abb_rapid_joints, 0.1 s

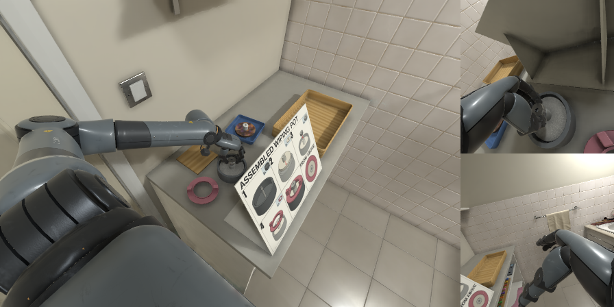R joints -21 49 32 127 -105 49 -135, 484 -296 379, 45 65 -61, 88 -44 18, 96, tips 17 -13 122, 29 106 123, 6 107 125, -18 107 121. L joints 7 76 -33 107 78 -35 -17, 508 348 75, 0 1 -100, -78 63 1, 22, tips 17 -28 123, 25 -67 124, 6 -66 124, -13 -41 62. Torso joints 743. Base. Head 38 49. Camera 111 46 695, 51 40 -76, 61 -79 0
T_ROB_R: MoveAbsJ [-21.3,49.5,32.1,127.0,-105.3,48.7,-135.4], vmax, fine, tool0;
T_ROB_R: g_MoveTo 96.0;
T_ROB_R: Set_thumb [16.8,-12.6,122.0];
T_ROB_R: Set_index [29.1,105.9,123.5];
T_ROB_R: Set_middle [5.6,106.9,124.6];
T_ROB_R: Set_ring [-18.0,106.8,121.1];
T_ROB_L: MoveAbsJ [7.4,75.5,-33.0,107.2,78.1,-35.1,-17.3], vmax, fine, tool0;
T_ROB_L: g_MoveTo 22.3;
T_ROB_L: Set_thumb [16.9,-27.6,122.7];
T_ROB_L: Set_index [25.3,-66.7,124.0];
T_ROB_L: Set_middle [5.6,-66.1,123.5];
T_ROB_L: Set_ring [-13.2,-40.5,61.7];
Set_torso [743.5];
Set_base [0.0,0.0,0.0];
Set_head [37.8,49.4];

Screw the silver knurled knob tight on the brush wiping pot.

T_ROB_R: MoveAbsJ [-21.0,49.7,31.9,126.9,-105.5,48.8,-135.1], vmax, fine, tool0;
T_ROB_L: MoveAbsJ [14.8,71.8,-32.4,97.5,99.3,-49.2,-52.8], vmax, fine, tool0;
T_ROB_L: g_MoveTo 7.9;
T_ROB_L: Set_thumb [18.9,-49.5,115.7];
T_ROB_L: Set_index [24.3,-54.7,120.5];
T_ROB_L: Set_middle [5.6,-55.6,120.0];
T_ROB_L: Set_ring [-13.2,-40.5,59.7];
